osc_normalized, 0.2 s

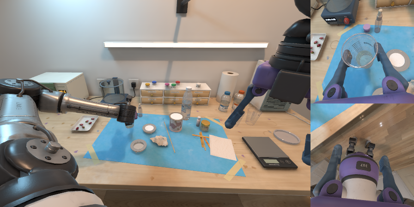R 370 67 353, 0 0 -100, 0 -100 0, 100. L 416 614 98, 42 68 -60, 87 -49 5, 61. Camera 102 66 520, 60 64 -48, 73 -69 0

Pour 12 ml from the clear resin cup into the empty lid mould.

[0.000, 0.000, 0.000, 0.000, 0.000, 0.000, -1.00, -0.049, -0.224, -0.021, -0.211, 0.028, 0.008, -0.16]
